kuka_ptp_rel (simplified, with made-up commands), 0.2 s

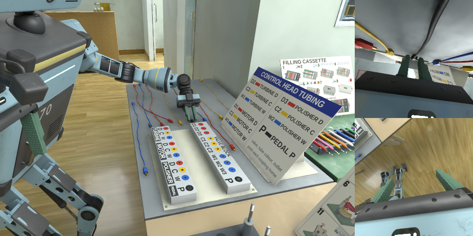R joints 160 85 -96 130 -61 115 -128, 299 -382 311, 0 0 -100, 0 -100 0, 110. L joints 58 56 -34 76 116 -69 100, 544 352 19, 24 -78 -57, 95 30 -1, 23. Torso joints 406. Base. Camera 545 -605 525, -6 88 -47, 100 8 1

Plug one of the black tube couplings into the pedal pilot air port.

R: PTP_REL {A1 -0.05, A2 -0.04, A3 -0.04, A4 -0.07, A5 -0.06, A6 -0.03, A7 -0.06}
L: PTP_REL {A1 -0.13, A2 -0.54, A3 -0.12, A4 -0.63, A5 -0.22, A6 0.13, A7 -0.52}
